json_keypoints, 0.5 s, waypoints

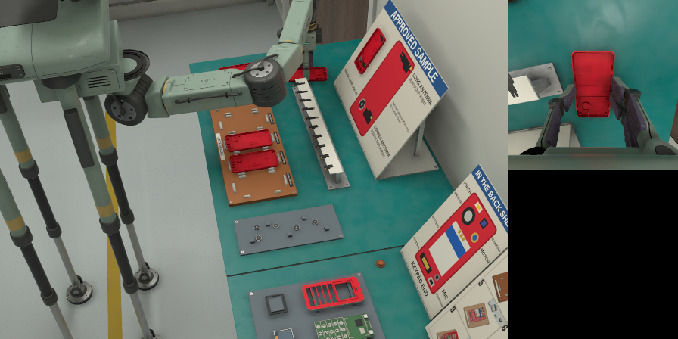R 744 209 26, 0 0 -100, 21 98 0, 58. Base. Camera 366 -1396 1203, 9 71 -70, 98 -17 -5
{"arm": {"points": [743.9, 209.0, 145.5, 735.9, 170.4, 25.7, 752.0, 246.8, 25.4]}, "base": [0.0, 0.0, 0.000]}

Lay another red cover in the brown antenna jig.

{"arm": {"points": [743.8, 208.9, 138.3, 735.9, 170.3, 18.4, 752.0, 246.8, 18.2]}, "base": [-0.1, 0.0, 0.000]}
